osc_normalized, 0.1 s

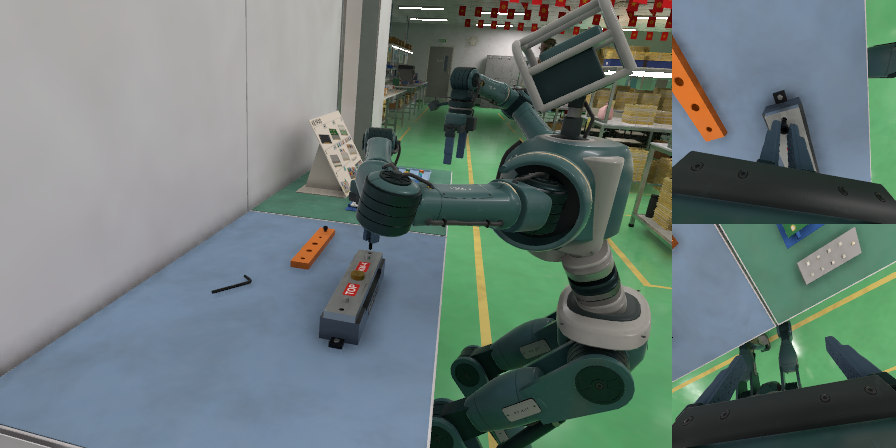R 317 -178 227, 0 0 -100, 0 -100 0, 110. L 369 222 97, 0 1 -100, -97 25 0, 11. Base. Camera -30 1109 458, 46 -83 -33, -86 -50 5

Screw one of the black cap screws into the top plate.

[0.000, 0.000, 0.000, 0.000, 0.000, 0.000, -1.00, 0.006, 0.003, -0.012, 0.000, 0.000, 0.000, 1.00, 0.000, 0.000, 0.000]
